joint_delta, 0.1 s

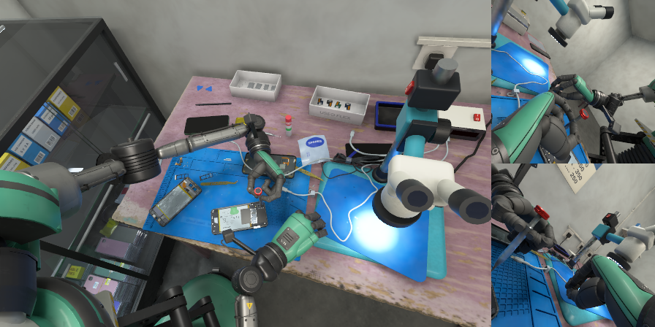R joints 29 13 -64 97 -42 -54 68, 514 85 48, 60 10 -79, 76 24 61, 0, tips 14 39 124, 21 48 125, 4 50 125, -12 51 122, -28 53 109. L joints 44 34 -38 49 126 -103 -23, 429 185 85, -81 -57 -15, -58 81 3, 0, tips 19 -37 106, 19 -54 108, 6 -46 62, -10 -43 56, -22 -42 51. Torso joints 246. Camera 362 -77 694, 13 52 -84, 88 -45 -15

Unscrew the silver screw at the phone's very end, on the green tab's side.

R500500500500500500500501t501503499i501502500m500500500r500500500l500501500 L501499500497502497504501t502484491i503514491m500500500r500500500l500500500
